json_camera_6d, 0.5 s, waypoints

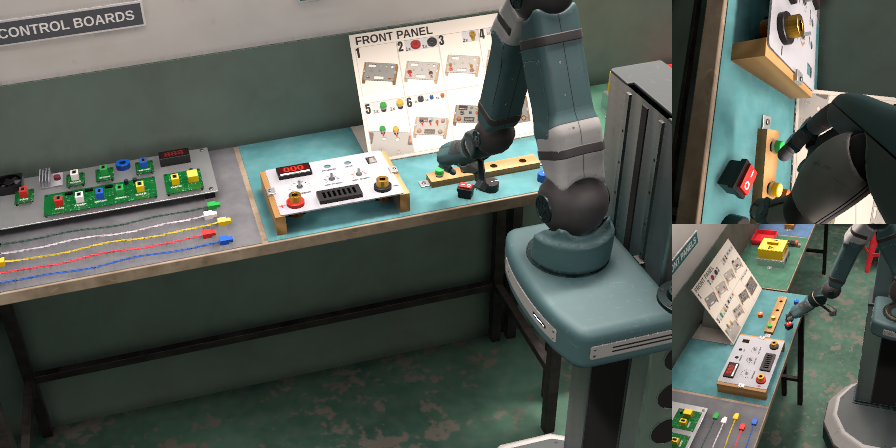R 275 -107 1990, 37 38 85, -84 -26 48, 27, tips 15 18 124, 15 76 126, 6 44 74. Base. Camera 1117, -6 -83 -56
{"arm": {"position": [0.275, -0.107, 1.990], "rotation": [-0.404, 0.888, -0.220, -0.836, -0.261, 0.484], "gripper": 0.027, "thumb": [0.015, 0.018, 0.124], "index": [0.015, 0.076, 0.126], "middle": [0.006, 0.044, 0.074]}, "base": [0.000, 0.000, 0.000]}

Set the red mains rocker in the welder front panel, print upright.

{"arm": {"position": [0.284, -0.082, 2.033], "rotation": [-0.424, 0.881, -0.209, -0.819, -0.275, 0.503], "gripper": 0.027, "thumb": [0.015, 0.018, 0.124], "index": [0.015, 0.077, 0.126], "middle": [0.006, 0.044, 0.074]}, "base": [0.000, 0.000, 0.000]}
